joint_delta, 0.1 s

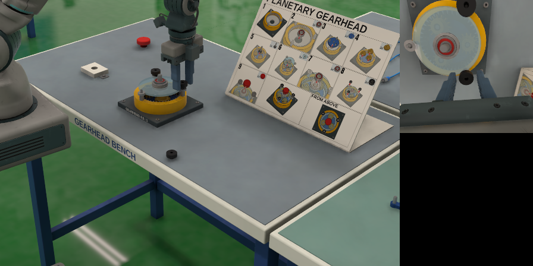R joints 35 35 30 114 -28 37 -90, 513 -93 83, 1 0 -100, 98 21 1, 37. Torso joints 573. Base. Camera -394 -1373 843, 52 69 -50, 80 -60 1

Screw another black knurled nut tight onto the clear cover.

R556523574500428522256500 B500500500
